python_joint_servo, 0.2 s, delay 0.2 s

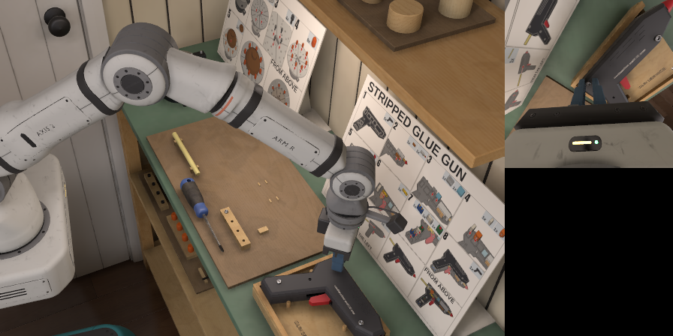R joints 23 47 78 0 55 -168, 648 -256 75, 0 0 -100, -58 -81 0, 13. Torso joints 520. Base. Camera 290 -936 1035, 20 69 -69, 96 -27 0
arm.servo_j([0.409, 0.813, 1.363, -0.004, 0.968, -2.926])
arm.gripper.move(0.013)
torso.move(0.520)
base.move(0.000, 0.000, 0.000)

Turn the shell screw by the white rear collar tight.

arm.servo_j([0.409, 0.813, 1.362, -0.004, 0.970, -2.926])
arm.gripper.move(0.000)
